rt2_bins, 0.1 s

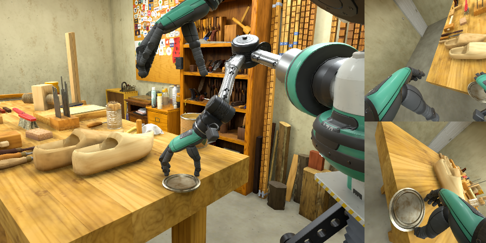R 417 -222 17, -1 -17 -98, 99 -11 1, 72, tips 15 3 124, 21 90 125, 4 90 125, -12 91 122, -27 93 108. L 430 -30 322, 0 0 -100, -100 0 0, 96, tips 15 12 123, 21 -106 124, 4 -106 125, -13 -107 122, -28 -104 102. Camera 412 525 355, 0 -97 -24, -100 0 0

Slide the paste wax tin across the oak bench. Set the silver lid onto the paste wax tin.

0 128 128 128 128 128 128 49 128 124 128 128 133 127 128 131 127 128 129 128 128 128 128 128 128 128 128 128 128 0 128 128 128 128 128 128 128 128 128 128 128 128 128 128 128
